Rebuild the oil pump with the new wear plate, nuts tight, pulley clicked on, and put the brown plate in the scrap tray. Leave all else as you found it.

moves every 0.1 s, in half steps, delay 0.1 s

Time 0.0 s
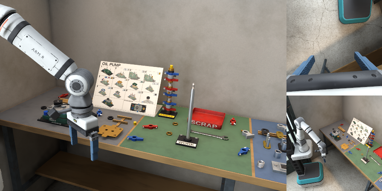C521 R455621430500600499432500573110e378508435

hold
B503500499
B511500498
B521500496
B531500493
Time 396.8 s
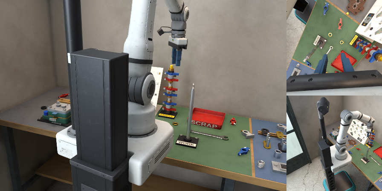C521 R541577557500600500470500596036e503476483

B501531517
B500531515
B500532510
R499502504
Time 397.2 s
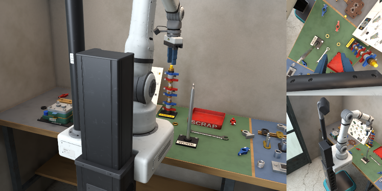C521 R537577562500600500465500594036e503476486

hold
hold
hold
hold
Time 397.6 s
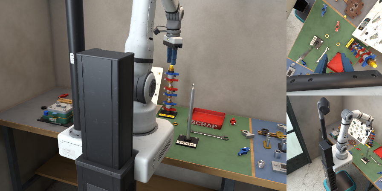C521 R537577562500600500465500594036e503476486

hold
R501498498
hold
hold
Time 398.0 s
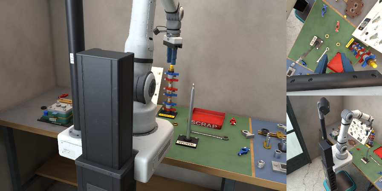C521 R537577562500600500465500594036e503476486

hold
R503502500500498500500 B500500500
R517514500500482500500
R535530502500464500500
R555550502500442500500
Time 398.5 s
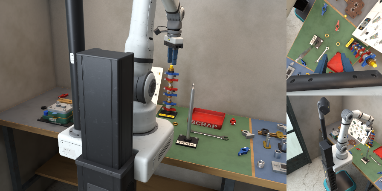C521 R539578563500600500461500592036e504476487

R569562499501424498500
R581572503501412498500
R585576501501406498500
R585576494501404498500
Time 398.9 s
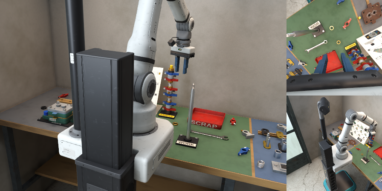C521 R552591563500600500422500562036e511479496

R584578488501404498500
R581578481501406498500
R580578473500406497500
R578576465500404497500
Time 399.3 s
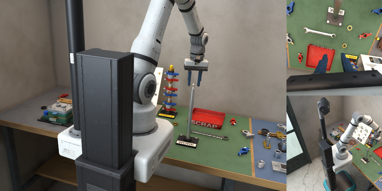C521 R569607560499600501400499499036e525486506

R575576459501404498500
R571578457501408498500
R565582455501414498500
R557590460500424497500
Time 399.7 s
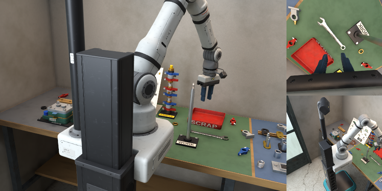C521 R584623552499600500422500437036e539494510

R547596467500436497500
R533602477500454497500
R523600484500470500500
R511584491500484500500
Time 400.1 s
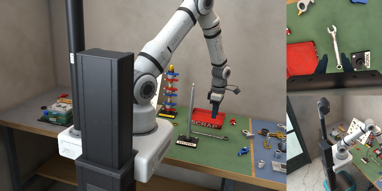C521 R594643545500600500458500409036e553505514

R505560496
R500530500
R499510502
hold
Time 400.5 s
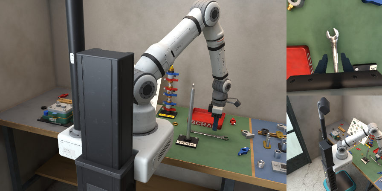C521 R596656544499600500465500406036e560515518

R498500499
hold
hold
R492508501
R484518501500502500500
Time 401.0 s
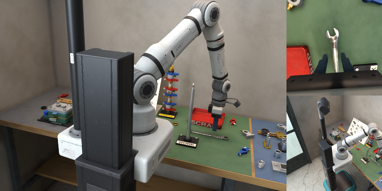C521 R596656544499600500465500407036e560515518

R484526501
R492528501
R497532500
R500534500
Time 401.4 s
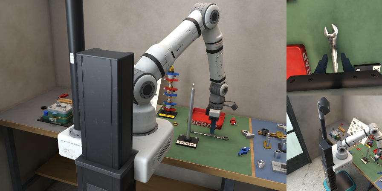C521 R593661544499600500464500407036e561517520

R500532500
R500524500
R500514500
hold
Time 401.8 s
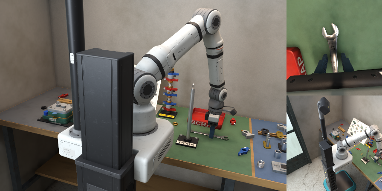C521 R593668544499600500464500407036e564522522

hold
R501504498500500500464
hold
hold
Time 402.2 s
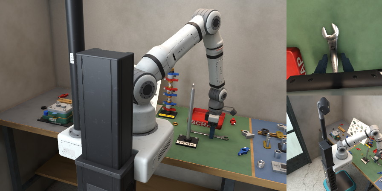C521 R593668544500600500464500407036e564523523

R500504500
hold
hold
R499492502
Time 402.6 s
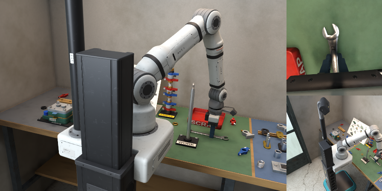C521 R593668544500600500464500407018e564522522

R500472500
R498446503
R494424505
R483416517500496500500
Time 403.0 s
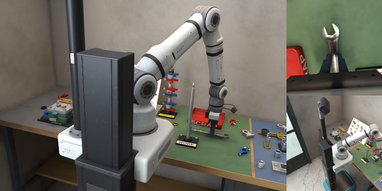C521 R593662544500600500464500407018e562518521

R472414534500494500500
R459416545500492500500
R453414550500490500500
R442418548500486500500
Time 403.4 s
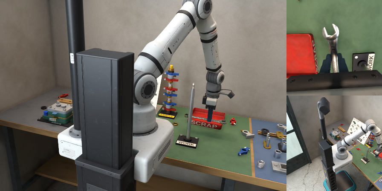C521 R588645550500600500467500406018e551506519

R428424540500482500500
R412440529500476500500
R400458518500472503500
R392476508500468503500
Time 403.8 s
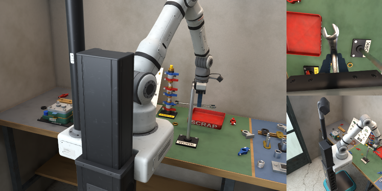C521 R574630559501600500479500402018e536496517

R390488501499468502500
R386494496500466500500
R386496496500466500500
R387496494502466501500
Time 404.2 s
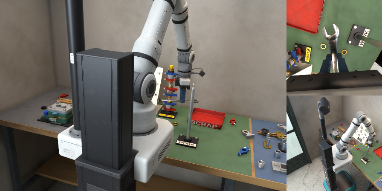C521 R551626560501600500502500400018e523490516

R387496497500466503500
R386498499499466502500
R385500500499466502500
R385502500500466500500
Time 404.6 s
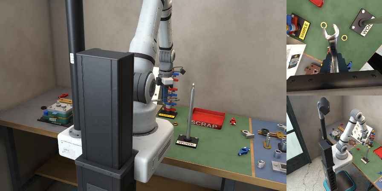C521 R527626559501600500527500404018e511486514

R387500501502466501500
R386500506500466503500
R386504506499464502500
R386506506499464502500
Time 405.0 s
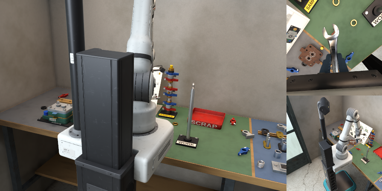C521 R504626560501600500549500413018e500485515

R386504506500464503500
R386504506500466503500
R385504507499466502500
R385504507500466500500
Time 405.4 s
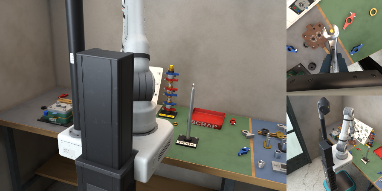C521 R481627561500600500570500428018e488486516

R385504507502464501500
R385504507500464503500
R385504507499464502500
R385504507499466502500
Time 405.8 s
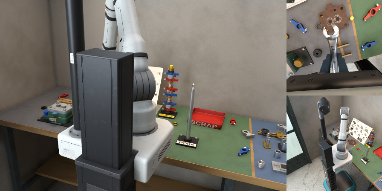C521 R457628562501600500585500448018e476489517

R385504507499466502500
R385504507500466503500
R385504507502464501500
R385504507500464500500
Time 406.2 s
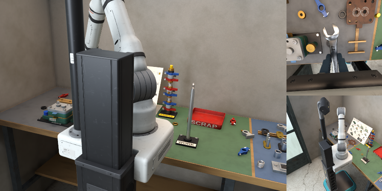C521 R434629563500600500596500471018e463493519

R386504506499466502500
R398504507499468502500
R416504505500474503500
R439512504502480501500
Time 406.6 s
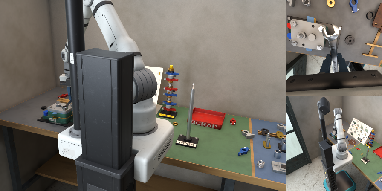C521 R411630565501600500600499495018e451500519

R462526502500488500500
R479528502
hold
hold
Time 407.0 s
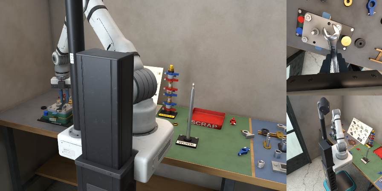C521 R401634565501600500600499505018e445505521

hold
hold
R505506479500496500500
R511512456500492500500
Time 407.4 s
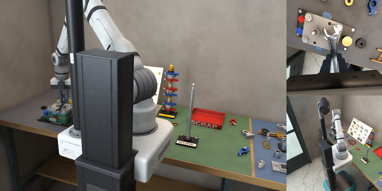C521 R401635565500600500600500505018e445505521

R516520431500490500500
R517524419499490502500
R517524424499490502500
R514522439500492500500
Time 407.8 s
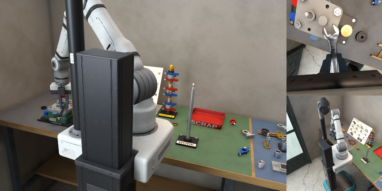C521 R404639553500600500599500511018e444503517

R508528464
R502532487
R497526505
R494514515
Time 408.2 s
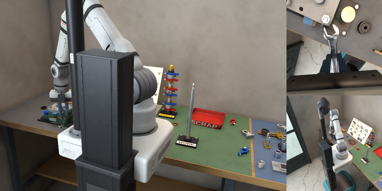C521 R406644544500600500599500515018e441504515

R492504519500498500500
R491500520
R488498524
R491498523
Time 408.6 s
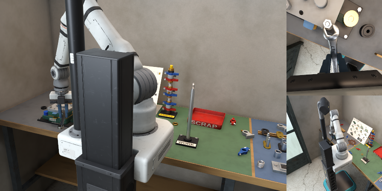C521 R404647548500600500599500515018e440507517

R494498515
hold
hold
R491500499500512500500
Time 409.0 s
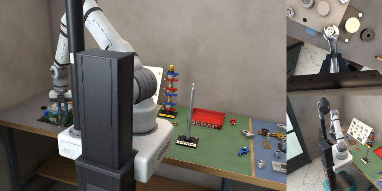C521 R403646551500600500599500515018e440508519

R482500497500522500500
R477500498500530500500
R474498499499532502500
R472498502499534502500
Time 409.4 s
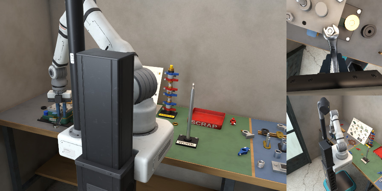C521 R401647550500600500600500502018e438508518

R471498504499536502500
R469498505500536503500
R468498507502536501500
R470498508500536503500
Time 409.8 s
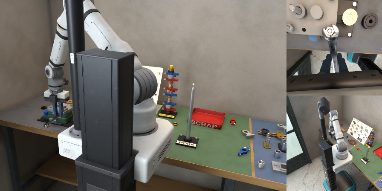C521 R397647551501600499598499478018e436510518

R469498510500536503500
R469498513500536503500
R470498515500538503500
R469498517502538504500
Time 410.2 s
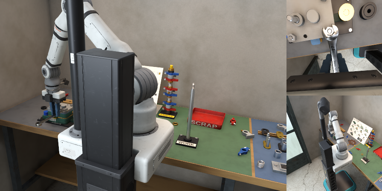C521 R393647552501600499589498455018e435512518

R469498520502538504500
R470498523502538504500
R471498524502538504500
R472498527502538504500
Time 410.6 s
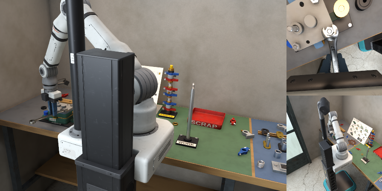C521 R389647554502600499576498435018e433514519

R472496529502540504500
R473496532502540504500
R477496533504536505500
R481496528504526505500
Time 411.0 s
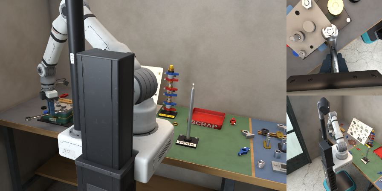C521 R386647557502600498557497418018e432516521

hold
hold
hold
R490496515505502503500
R495496511505498503500
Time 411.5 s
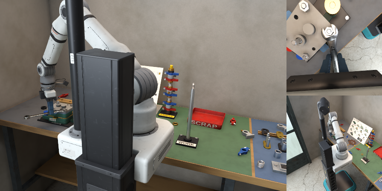C521 R385647558502600498550497413018e432517521

R497496508505494503500
R499496504505492503500
R502498501503492502500
R505498496502492501500
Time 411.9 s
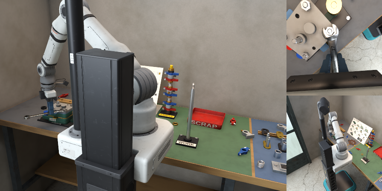C521 R385647558501600499553499415018e432516521

R496496488502492501500
R486494478
R483490476
R484482481
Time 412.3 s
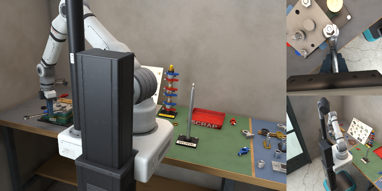C521 R384646556500600500556500417018e432515519

R490470493
R488460499
R474470506
R454488514
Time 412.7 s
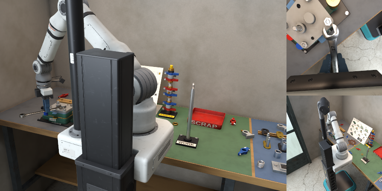C521 R381641554500600500556500417018e432513516

R429504521498502499500
R416508526
R422508524
R439508518
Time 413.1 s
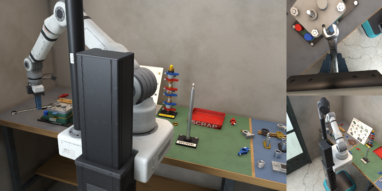C521 R368640558501600500555499417018e426520518

R463518511500500503500
R485528507
R501526508
R510516514
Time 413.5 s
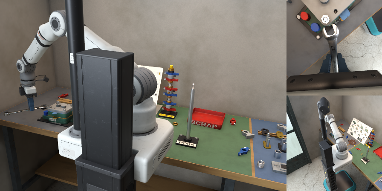C521 R360644560500600500555500417018e422529519

R515504518
R517500517
R517498517
R516498516
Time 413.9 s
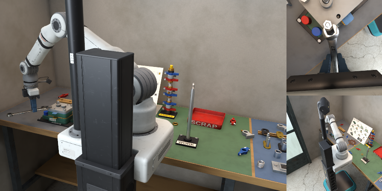C521 R362647563500600500555500417018e422530521

R509498511
hold
R502500501
hold
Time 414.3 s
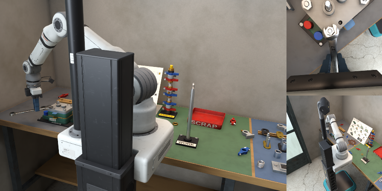C521 R364646566499600500555500417018e424529523

R502498501500502500500
R497498508500510500500
R494498515500522500500
R491500520501530498500
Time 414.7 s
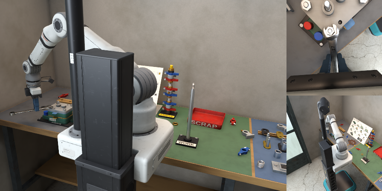C521 R363646566500600499551500414018e423530523

R491500523501534498500
R492498526502534501500
R493498527502536501500
R495498528502536501500
